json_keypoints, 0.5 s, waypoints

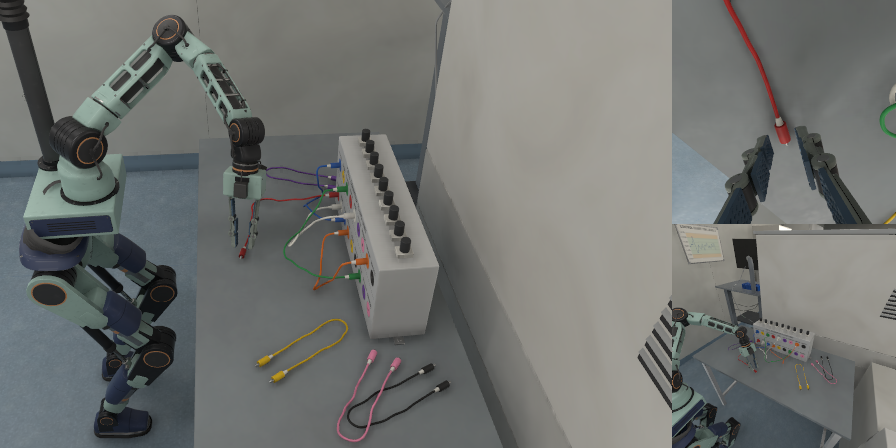R 422 -216 908, -9 -30 -95, 96 -29 0, 29. Base. Camera 396 -1431 1972, 16 75 -64, 98 -17 5
{"arm": {"points": [432.3, -180.1, 1021.7, 398.0, -208.6, 907.7, 445.2, -223.2, 907.8]}, "base": [0.0, 0.0, 0.000]}

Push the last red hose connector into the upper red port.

{"arm": {"points": [432.0, -181.6, 996.8, 398.2, -209.6, 882.4, 445.6, -223.8, 882.6]}, "base": [0.2, 0.0, 0.000]}
